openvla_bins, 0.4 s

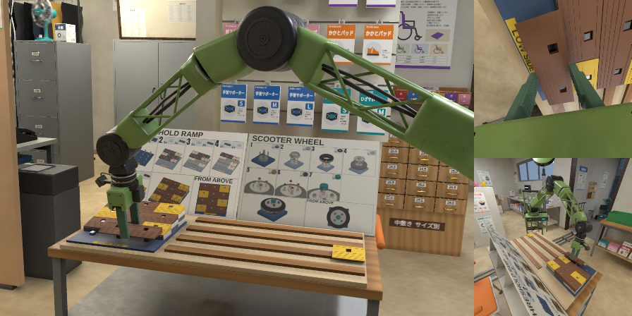R -282 190 1254, 2 92 38, 23 -38 90, 56. Base. Camera 478, 3 -98 -19

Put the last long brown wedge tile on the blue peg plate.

128 137 131 128 128 128 115 128 128 128
